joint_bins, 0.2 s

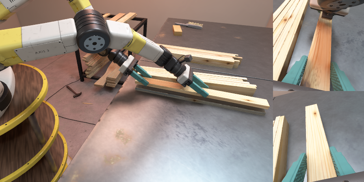R joints 12 73 17 52 74 -46 106, 932 -359 61, 60 -60 -53, -71 -71 0, 49. L joints -15 55 2 101 144 29 6, 735 -162 61, 59 -59 -55, -71 -71 0, 49. Camera 321 -806 541, 39 71 -59, 88 -47 3

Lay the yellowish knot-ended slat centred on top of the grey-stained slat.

128 131 127 126 127 129 130 92 127 131 127 127 129 131 127 92
